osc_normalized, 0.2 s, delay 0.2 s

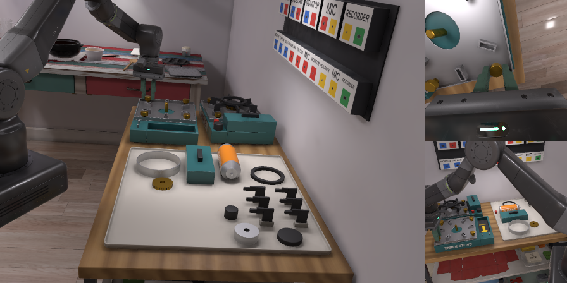R 716 4 80, 0 0 -100, -35 94 0, 24. Base. Camera -517 -817 532, 85 37 -39, 43 -90 10

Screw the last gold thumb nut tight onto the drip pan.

[0.000, 0.000, 0.000, 0.000, 0.000, 0.000, 0.29, 0.000, 0.000, 0.000]
